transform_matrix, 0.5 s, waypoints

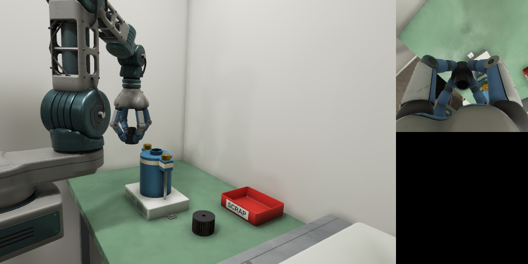R 465 107 184, 1 0 -100, -14 -99 0, 36, tips 0 -27 156, 27 0 157, 0 28 157, -28 0 157. Base. Camera -60 -621 375, 75 63 -19, 65 -76 5
matrix: 0.990 -0.139 0.005 0.465 -0.139 -0.990 0.004 0.107 0.005 -0.005 -1.000 0.184; gripper: 0.036; thumb: 0.000 -0.027 0.156; index: 0.027 0.000 0.157; middle: 0.000 0.028 0.157; ring: -0.028 0.000 0.157
base: 0.000 0.000 0.000

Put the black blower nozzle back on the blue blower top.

matrix: 0.926 0.376 -0.032 0.457 0.377 -0.926 0.007 -0.011 -0.027 -0.018 -0.999 0.223; gripper: 0.022; thumb: 0.000 0.011 0.131; index: -0.028 0.000 0.108; middle: 0.000 -0.027 0.108; ring: 0.026 0.000 0.110
